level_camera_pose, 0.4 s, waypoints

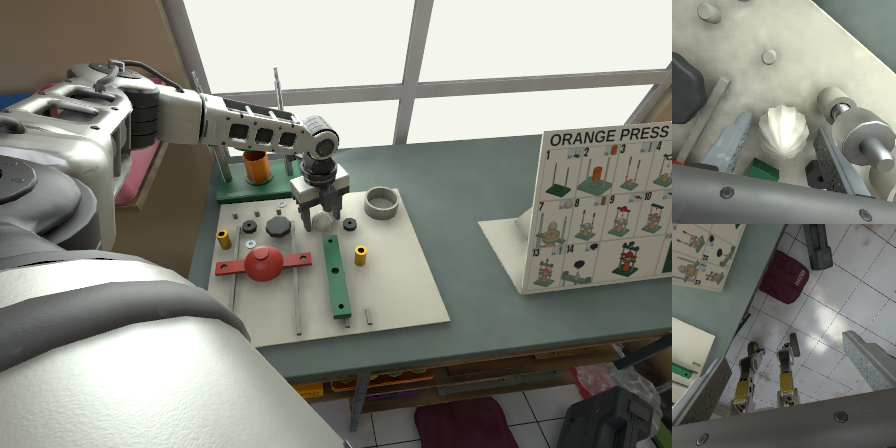R 466 132 130, 0 100 0, 75 0 -66, 110. L -31 514 478, 0 100 0, 87 0 49, 63. Base. Head 41 48. Camera 539, 0 74 67, 100 0 0
R617533282500600500575500434110 L492629369500600500587500549063 B500500500 E500500

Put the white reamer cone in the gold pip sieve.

L492629369500600500587500549023
